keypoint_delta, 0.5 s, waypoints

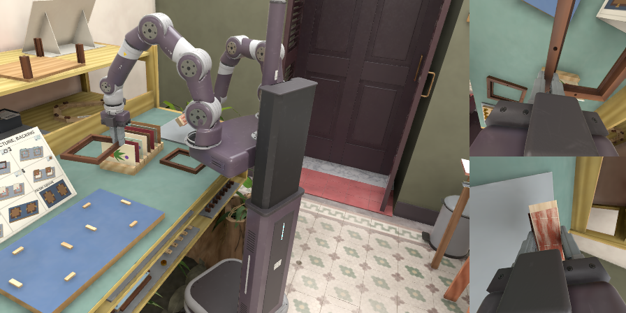R -194 667 1700, -68 61 41, -59 -78 19, 49. L -407 601 1226, 2 100 1, -97 2 23, 15. Base. Camera 786, 3 46 89, 100 -6 0

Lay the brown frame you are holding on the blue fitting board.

R437487586548531461579574524 L496499494512500495483501502 B500500500
